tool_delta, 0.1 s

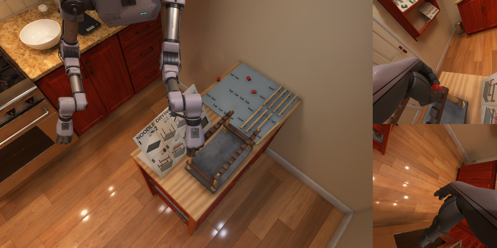R -665 1158 632, -55 79 25, 17 41 -90, 96, tips 15 -12 123, 26 105 124, 5 106 125, -16 106 122, -40 102 103. L 21 955 434, 1 100 -4, -5 4 100, 13, tips 15 -32 124, 22 -60 125, 5 -60 125, -12 -43 56, -28 -40 51. Base. Camera 1204, 0 86 51, 100 0 0

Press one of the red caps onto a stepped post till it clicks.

L500500504499500500487t503479492i499510496m500512494r500500500l500501501
